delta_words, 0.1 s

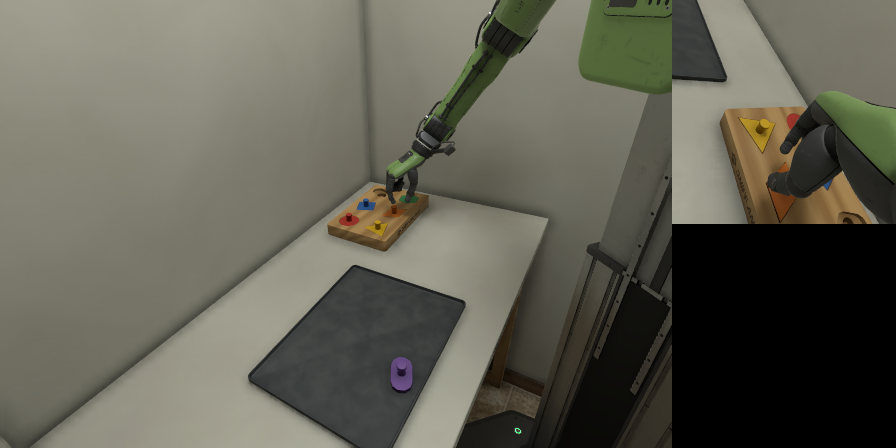R 140 528 977, -5 100 -3, -98 -6 -16, 14, tips 15 26 125, 15 68 125, 6 44 74, -10 40 66. Base. Camera 632, -5 52 85, 100 9 0

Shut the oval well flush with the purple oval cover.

R right 0 close 1t500500500i500500500m500500500r500500500 B500500501
